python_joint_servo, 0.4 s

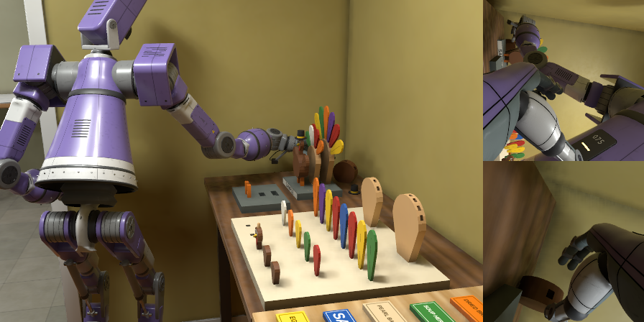R joints 48 27 30 57 -59 -51 1, 388 -737 68, -56 -75 -35, 80 -60 1, 59, tips 15 10 124, 24 83 125, 6 85 126, -10 40 66. L joints -12 18 -13 109 130 -92 7, 104 34 178, -57 -44 70, -57 82 4, 96, tips 15 12 123, 21 -106 124, 4 -106 125, -13 -107 122. Torso joints 421. Base. Camera -1471 -565 583, 96 8 -27, 8 -100 -3
right.servo_j([0.841, 0.476, 0.524, 0.995, -1.031, -0.896, 0.015])
right.gripper.move(0.059)
right.move_thumb(0.015, 0.010, 0.124)
right.move_index(0.024, 0.083, 0.125)
right.move_middle(0.006, 0.085, 0.126)
right.move_ring(-0.010, 0.040, 0.066)
left.servo_j([-0.201, 0.314, -0.235, 1.911, 2.261, -1.603, 0.130])
left.gripper.move(0.096)
left.move_thumb(0.015, 0.012, 0.123)
left.move_index(0.021, -0.106, 0.124)
left.move_middle(0.004, -0.106, 0.125)
left.move_ring(-0.013, -0.107, 0.122)
torso.move(0.421)
base.move(0.000, 0.000, 0.000)

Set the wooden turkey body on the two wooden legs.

right.servo_j([0.877, 0.503, 0.518, 0.913, -1.063, -0.897, 0.067])
right.gripper.move(0.061)
right.move_thumb(0.015, 0.009, 0.124)
right.move_index(0.024, 0.084, 0.125)
right.move_ring(-0.010, 0.040, 0.067)
